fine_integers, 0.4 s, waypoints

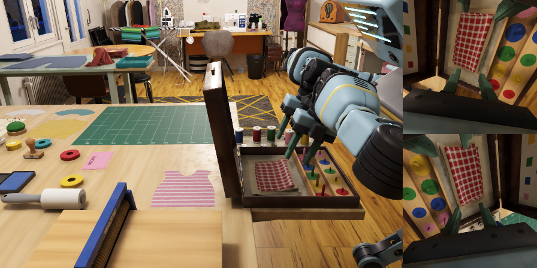R 467 -48 106, 37 -1 -93, 93 0 37, 42. L 461 72 102, 36 -1 -93, -93 -1 -36, 42. Base. Camera 652 885 523, 7 -91 -40, -100 -6 -3
46715,-4796,10566,20098,20162,3762,4170,46050,7173,10203,-20296,20212,-3840,4225,0,0,0

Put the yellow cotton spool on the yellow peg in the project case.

46492,-5384,13719,21634,21556,1025,4170,45868,7677,13549,-21763,21699,-1124,4225,-7,-7,0
